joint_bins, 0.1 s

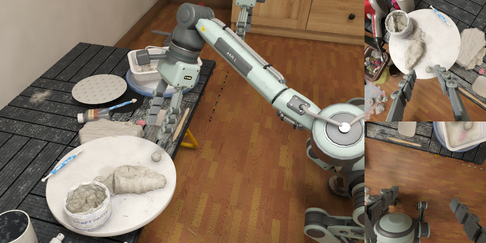R joints 81 33 -77 93 83 -98 58, 573 -114 532, 0 0 -100, 0 -100 0, 116. L joints 58 26 -47 77 31 -103 75, 701 246 481, 26 29 -92, 71 -70 -1, 48. Torso joints 17. Camera 475 809 972, 22 -75 -63, -96 -28 -1

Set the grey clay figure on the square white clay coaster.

128 128 128 128 128 128 128 255 127 127 128 127 126 129 130 105 128
